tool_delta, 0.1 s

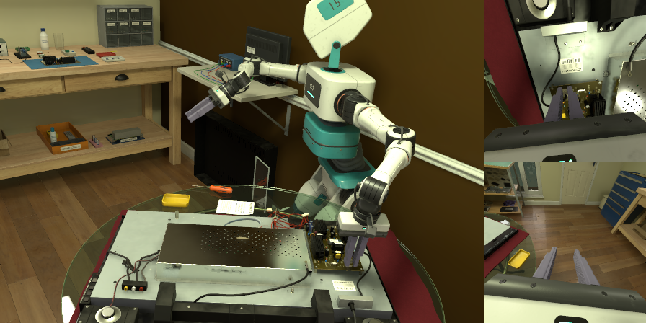R -175 621 1765, -78 58 -24, -28 1 96, 44. L 362 778 1056, -2 98 18, -100 -1 -4, 13. Base. Camera 888, 3 42 91, 100 -6 0

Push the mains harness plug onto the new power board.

R500500500 L500500503500500500488 B500500500
